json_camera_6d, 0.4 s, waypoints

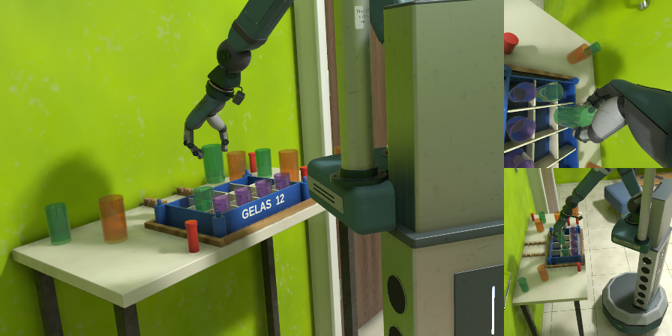R -97 -44 1295, 25 81 53, -97 23 10, 43, tips 15 17 124, 21 76 125, 4 74 125. Base. Camera 411, -8 -97 -22
{"arm": {"position": [-0.097, -0.044, 1.295], "rotation": [0.047, 0.537, -0.842, -0.967, 0.235, 0.095], "gripper": 0.043, "thumb": [0.015, 0.017, 0.124], "index": [0.021, 0.076, 0.125], "middle": [0.004, 0.074, 0.125]}, "base": [0.000, 0.000, 0.000]}

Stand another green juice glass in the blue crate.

{"arm": {"position": [-0.071, -0.036, 1.295], "rotation": [0.026, 0.537, -0.843, -0.965, 0.234, 0.119], "gripper": 0.028, "thumb": [0.016, 0.030, 0.123], "index": [0.020, 0.066, 0.124], "middle": [0.004, 0.069, 0.124]}, "base": [0.000, 0.000, 0.000]}
